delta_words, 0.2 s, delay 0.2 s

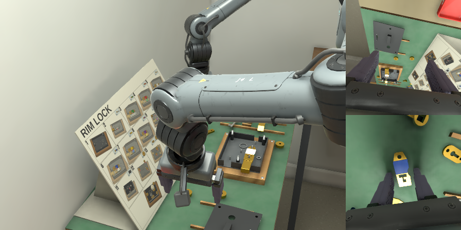R 75 813 1401, 0 100 0, 100 0 9, 41. L 31 619 727, 11 93 36, -95 -1 31, 94. Base. Camera 826, -1 52 86, 100 2 0

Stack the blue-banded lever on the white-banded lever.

R down 2 close 40 L right 0 B500500500
